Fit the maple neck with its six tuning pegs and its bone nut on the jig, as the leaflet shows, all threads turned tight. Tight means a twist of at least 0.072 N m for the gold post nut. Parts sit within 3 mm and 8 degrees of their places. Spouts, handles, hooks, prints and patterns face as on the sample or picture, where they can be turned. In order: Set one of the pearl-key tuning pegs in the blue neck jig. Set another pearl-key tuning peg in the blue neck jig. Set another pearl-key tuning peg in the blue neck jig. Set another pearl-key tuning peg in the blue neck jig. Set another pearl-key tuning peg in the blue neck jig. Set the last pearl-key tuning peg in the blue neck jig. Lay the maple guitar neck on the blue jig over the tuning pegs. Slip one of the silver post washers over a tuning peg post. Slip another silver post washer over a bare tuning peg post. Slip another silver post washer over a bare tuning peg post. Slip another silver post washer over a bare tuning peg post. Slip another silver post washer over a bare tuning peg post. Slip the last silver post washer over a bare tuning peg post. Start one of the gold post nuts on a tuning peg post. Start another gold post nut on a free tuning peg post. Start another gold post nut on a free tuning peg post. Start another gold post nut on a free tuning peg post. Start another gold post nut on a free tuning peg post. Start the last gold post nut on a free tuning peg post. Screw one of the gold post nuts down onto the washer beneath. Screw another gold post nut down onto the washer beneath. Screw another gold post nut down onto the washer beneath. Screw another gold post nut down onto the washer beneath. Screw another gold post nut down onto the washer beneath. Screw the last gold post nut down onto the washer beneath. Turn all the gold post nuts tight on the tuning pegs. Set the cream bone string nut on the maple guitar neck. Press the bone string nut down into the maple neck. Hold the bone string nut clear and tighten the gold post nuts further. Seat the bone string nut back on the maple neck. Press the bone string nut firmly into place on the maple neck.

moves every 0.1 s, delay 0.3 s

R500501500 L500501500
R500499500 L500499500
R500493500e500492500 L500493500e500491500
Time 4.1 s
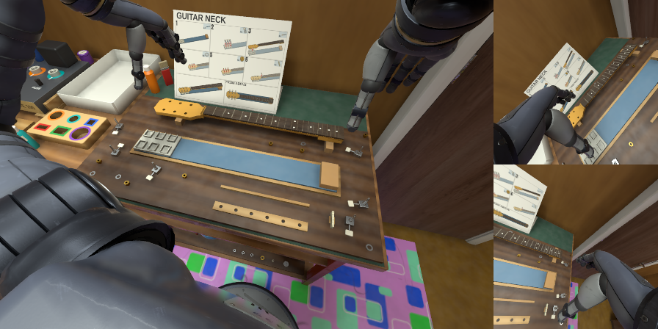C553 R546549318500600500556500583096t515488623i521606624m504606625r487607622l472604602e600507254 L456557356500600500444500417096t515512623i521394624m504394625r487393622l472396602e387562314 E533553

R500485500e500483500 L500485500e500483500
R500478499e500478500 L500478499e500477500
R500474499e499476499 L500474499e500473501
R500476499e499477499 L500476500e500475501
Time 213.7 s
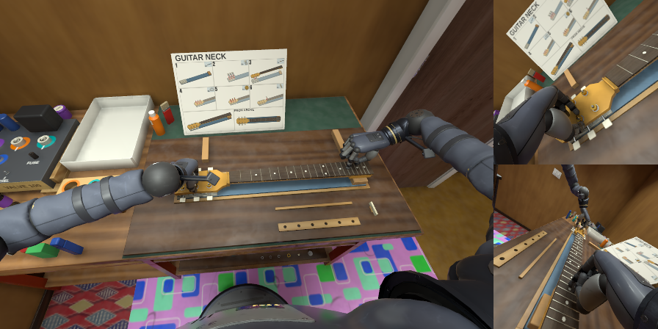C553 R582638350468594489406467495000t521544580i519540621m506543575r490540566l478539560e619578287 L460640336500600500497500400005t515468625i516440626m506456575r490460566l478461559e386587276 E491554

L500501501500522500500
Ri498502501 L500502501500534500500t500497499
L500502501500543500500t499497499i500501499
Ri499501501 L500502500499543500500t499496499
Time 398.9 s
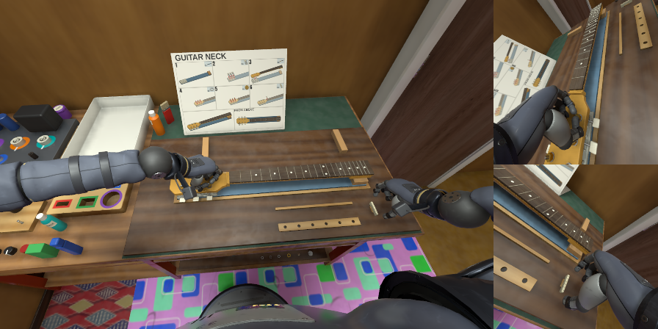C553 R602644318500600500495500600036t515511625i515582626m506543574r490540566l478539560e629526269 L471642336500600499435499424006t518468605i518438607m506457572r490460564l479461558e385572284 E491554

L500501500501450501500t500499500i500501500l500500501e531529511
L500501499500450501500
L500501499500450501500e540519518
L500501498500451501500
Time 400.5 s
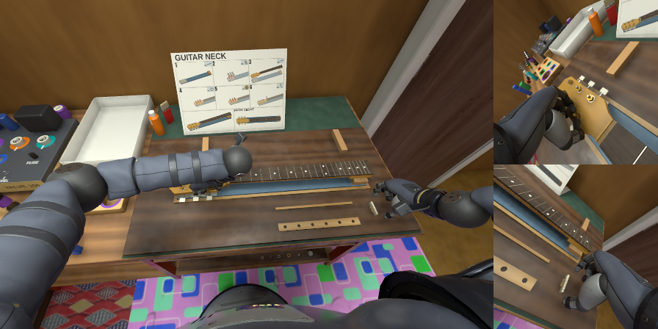C553 R602644318500600500495500600036t515511625i515582626m506543574r490540566l478539560e629525269 L470644335500600500596501472004t518467607i519441608m506457574r490460566l479461559e422584301 E491554

Lt502487493i503512492m500500497r500500497l500499498
Lt502479488i504518486l501500497
L501502501500503499500t502478486i503521483m500500497r500500497l501499497
L500502501500509499500t502476485i502523482m500500497r500500497l501499497
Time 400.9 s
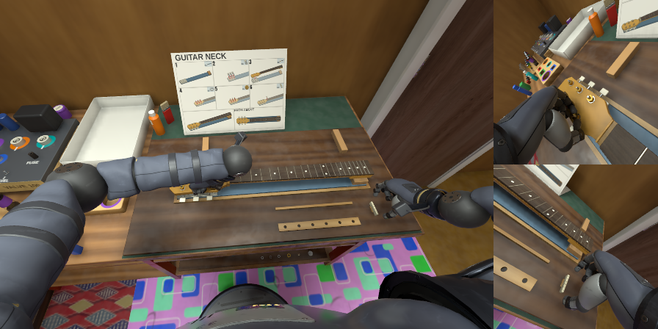C553 R602644318500600500495500600036t515511625i515582626m506543574r490540566l478539560e630525269 L470644335499600500596501472003t518468606i520442609m506457573r490460565l479461559e422584301 E491554

L500502500499515500500m500500497r500500497
L500502500499521500500m500500497r500500497l500500498
L499502500500526500500m500500497r500500497l500500498e484487500
L500502500500527500500
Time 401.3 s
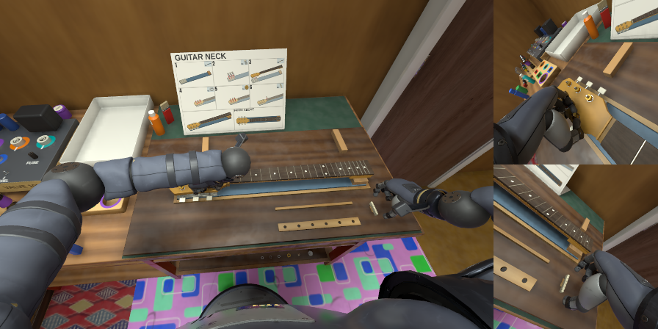C553 R602644318500600500495500600036t515511625i515582626m506543574r490540566l478539560e629525269 L470644335500600500592500461003t518467607i518442609m506457569r490460561l479460555e419583301 E491554

L500502501500524500500m500500497r500499498l500499498
L500502501500519500500
L501502501500512500500
L501502501m500499498r499499499l500499499
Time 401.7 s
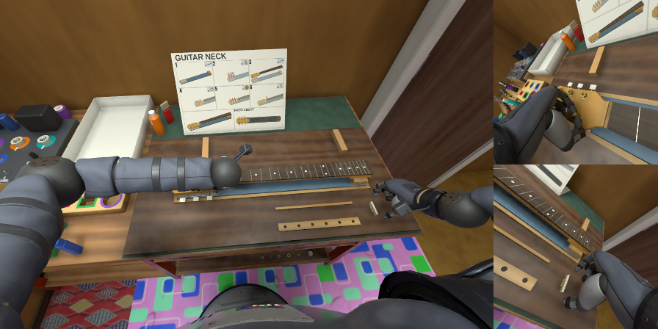C553 R602644318500600500495500600036t515511625i515582626m506543574r490540566l478539560e630526269 L470644336500600500572500431003t521467607i518442609m507457566r490460558l479460553e412578301 E491554

L501502501500502500500
hold
Lt499477485m500499500r500499499
Lt499488493i503513492
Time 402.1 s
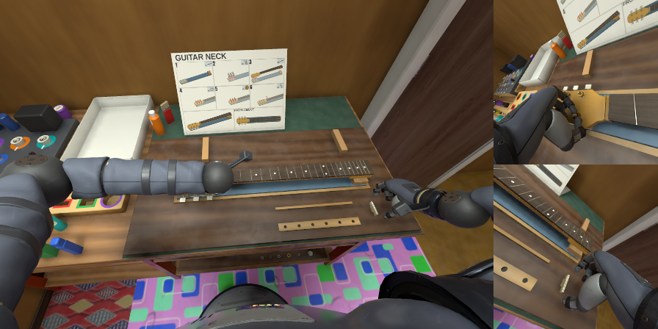C553 R602644318500600500495500600036t515511625i515582626m506543574r490540566l478539560e630526269 L470644335500600500564500424003t521467607i518442609m507456563r490458557l478458551e410577300 E491554

Lt500501500i500501500m500501500r500501500
Lt500502500i500499500m500501500r500501501
Lt500503500i500497500
Lt500504500i499496500
Lt499504500i499493500m500500503r500500502l500501501
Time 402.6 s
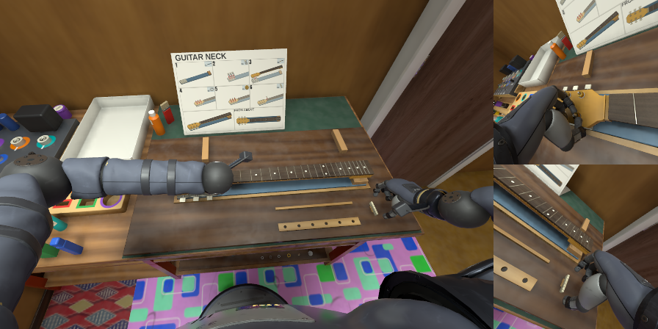C553 R602644318500600500495500600036t515511625i515582626m506543574r490540566l478539560e629525269 L470644336500600500564500423003t521467607i518442609m507456563r490459557l478458551e410577300 E491554

Lt498501500i499494500m500500506r500501504l500500503
Lt497499499i499495499m500501507l500501503
Lm500500506l501503504
Lm500500505r500500502l501502505
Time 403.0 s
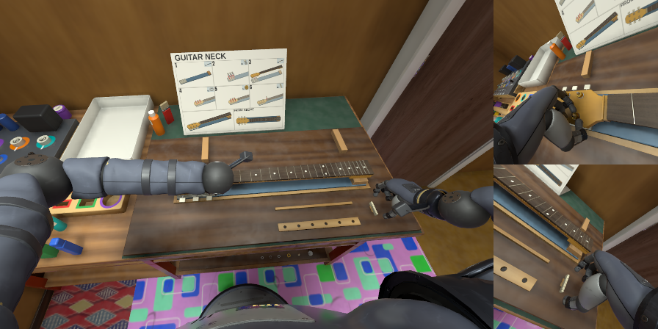C553 R602644318500600500495500600036t515511625i515582626m506543574r490540566l478539560e629525269 L470644336500600500564500423010t521472607i518437608m507456565r490459558l478459552e410577300 E491554

L500501500500496500500t499500500i500502500r500500502
L500500500500489500500m500500502r500500502e508502503
L501500499500485500500r500500502l500500502
L501501500500484500500r500500502l500500501
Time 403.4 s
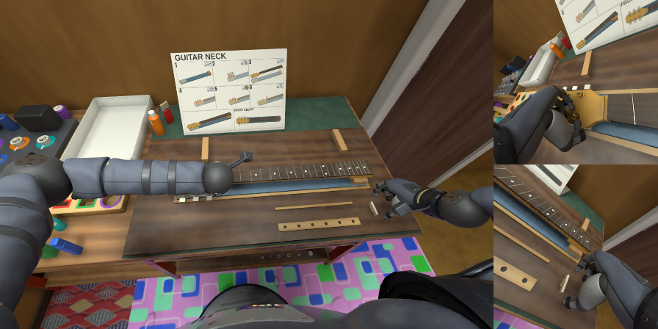C553 R602644318500600500495500600036t515511625i515582626m506543574r490540566l478539560e629525269 L470645336500600500565500424010t518470606i517433607m507457573r490460562l479461557e410577300 E491554

L500502500500487500500t500496500i501505500r500500502
Lr500500502
Lt500496500i501505500
Lt499499500i500505500
